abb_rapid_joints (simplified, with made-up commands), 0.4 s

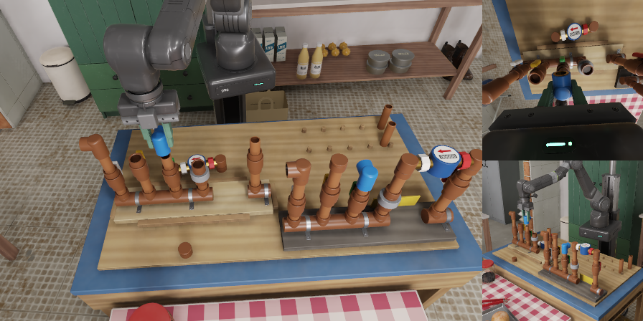R joints 23 46 56 0 78 -12, 604 -299 259, 0 0 -100, 19 98 0, 32. Torso joints 528. Base. Camera 1144 -236 763, -65 14 -75, 25 97 -3
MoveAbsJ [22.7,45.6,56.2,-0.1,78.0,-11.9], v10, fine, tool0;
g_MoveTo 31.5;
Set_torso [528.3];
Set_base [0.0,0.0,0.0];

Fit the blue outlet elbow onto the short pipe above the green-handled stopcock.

MoveAbsJ [22.7,46.1,56.7,-0.1,76.9,-11.7], v30, fine, tool0;
g_MoveTo 0.0;
